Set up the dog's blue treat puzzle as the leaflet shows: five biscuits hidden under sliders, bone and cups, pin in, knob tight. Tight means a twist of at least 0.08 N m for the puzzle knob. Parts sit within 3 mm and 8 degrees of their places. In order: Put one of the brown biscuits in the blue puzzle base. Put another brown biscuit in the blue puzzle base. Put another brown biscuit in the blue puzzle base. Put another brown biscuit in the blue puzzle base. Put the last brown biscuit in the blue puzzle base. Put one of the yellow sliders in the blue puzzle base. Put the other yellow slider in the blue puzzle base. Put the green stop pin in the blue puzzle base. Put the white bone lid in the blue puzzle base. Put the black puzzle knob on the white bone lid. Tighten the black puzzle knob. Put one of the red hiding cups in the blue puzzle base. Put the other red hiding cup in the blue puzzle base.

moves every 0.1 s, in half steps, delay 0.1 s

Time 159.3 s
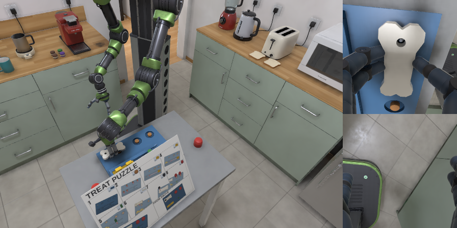C545 R381777530467592480407471520126t500425646i512574647m488574647e416676611 L432728409501600499440501580034t500525644i512474646m488474646e476663474

L500510500507500494500
L501516502
L501520502
L501524504
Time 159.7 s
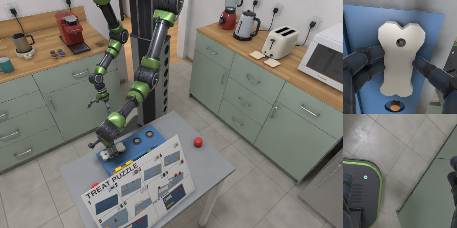C545 R381777529467592480407471520126t500425646i512574647m488574647e416676611 L432729408503600502440501580034t500525644i512474646m488474646e475661472

L501522502500500500500
hold
L500514500
hold
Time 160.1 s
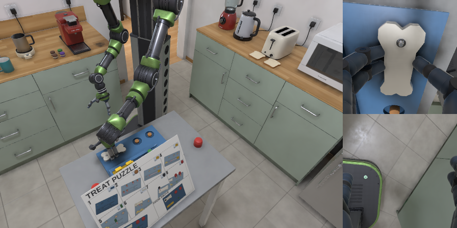C545 R381777530467592480407471520126t500425646i512574647m488574647e416676611 L433733409504600502440501580034t500525644i512474646m488474646e474660471

hold
hold
Lt500492498i500507499m500507499
Lt500501500i500501500m500501500
Lt500501500i500499500m500498500
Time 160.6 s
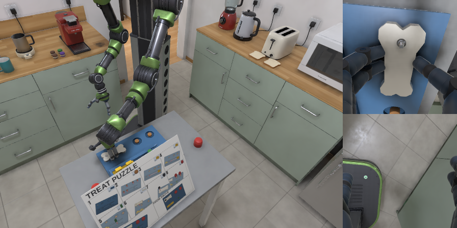C545 R381777530467592480407471520126t500425646i512574647m488574647e416676610 L432733409504600502440501580035t500526644i512474645m488474646e474660471

Lt500502500i500497500m500497500
L501502502
hold
L501494502t500501500
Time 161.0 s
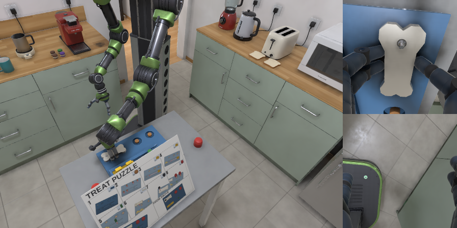C545 R381777529467592480407471520126t500425646i512574647m488574647e416676610 L432733408504600502440501580039t500528644i512472645m488471646e474660471

L501478502i500498501
L501464504498498501500t500500501i500500501m500501500
L502454508492498500500t500492499i500507499m500507499
L503456518484494500500t500499501i500502501m500502501
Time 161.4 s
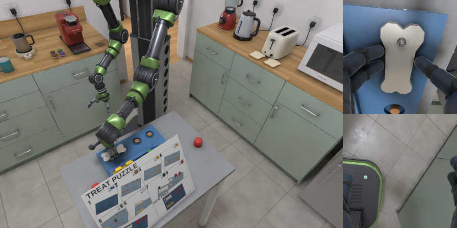C545 R381777529467592480407471520126t500425646i512574647m488574647e416676611 L432731408504600502440501580041t500529644i512471646m488471646e474661472

L504464530471488502500t500497500i500503500m500503500
L505472538463484502500t500491498i500508499m500508499
L506476544457482504500t500502501i500500501m500500501
L504476545455480504500i500498501m500498501
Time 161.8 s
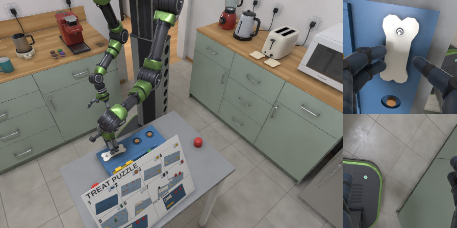C545 R381777529467592480407471520126t500425646i512574647m488574647e416676611 L433724412503599485434513574027t500521644i512478646m488477646e480673488

L504478545455480504500i500496501m500496501
L504478543454482505500
L505480540453486503500
L505480538453490503500
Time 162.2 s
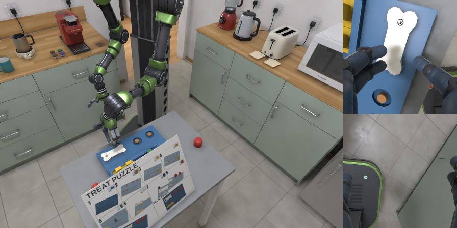C545 R381777530467592480407471520126t500425646i512574647m488574647e416676611 L433721418504593464427527563036t500527646i512474647m488474647e484679502

L505484534454496500500
L504486528456504500500
L503490520458512499500
L503494512462520498500
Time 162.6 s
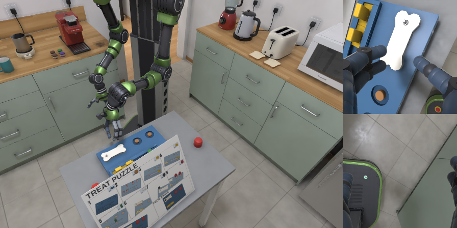C545 R381777530467592480407471520126t500425646i512574647m488574647e416676610 L434717423504580441425542551036t500527646i512474647m488474647e491683518

L504500505466528497500
L503504497471534494500
L504506493475538492500
L505508488478542489500
